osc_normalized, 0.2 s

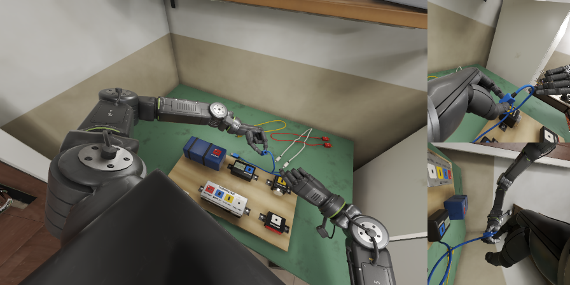R 426 15 177, 58 68 -45, -46 73 50, 22, tips 13 16 104, 12 63 106, 5 37 62, -9 34 56, -18 33 50. L 456 122 173, -33 -80 -50, -90 42 -9, 2, tips 15 -28 104, 16 -48 105, 5 -38 53, -9 -36 47, -18 -35 43. Base. Head 40 53. Camera 109 49 635, 46 39 -80, 65 -76 0

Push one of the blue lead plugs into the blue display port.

[-0.017, 0.059, -0.024, -0.119, -0.179, 0.086, 0.46, 0.000, 0.000, 0.000, 0.000, 0.000, 0.000, 0.000, 0.000, 0.000, 0.000, 0.000, 0.000, 0.000, 0.000, 0.000, 0.000, 0.000, 0.000, 0.000, 0.000, 0.000, 1.00, 0.000, 0.000, 0.000, 0.000, 0.000, 0.000, 0.000, 0.000, 0.000, 0.000, 0.000, 0.000, 0.000, 0.000, 0.000, 0.000, 0.000, 0.000, 0.000, 0.000]
